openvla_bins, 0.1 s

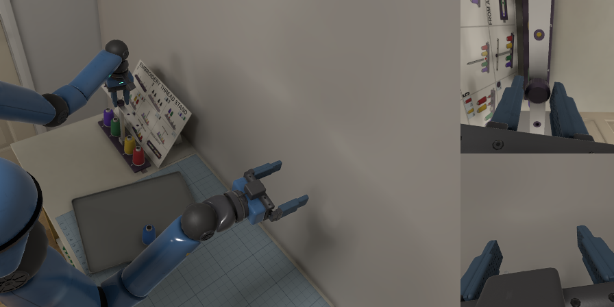R 132 68 825, 87 -32 37, 48 70 -53, 94. L -422 -200 1403, -16 67 72, -86 26 -44, 34. Base. Camera 1198, 17 -66 -73

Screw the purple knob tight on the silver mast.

128 128 128 128 128 128 255 128 128 127 135 100 98 92 128 128 128
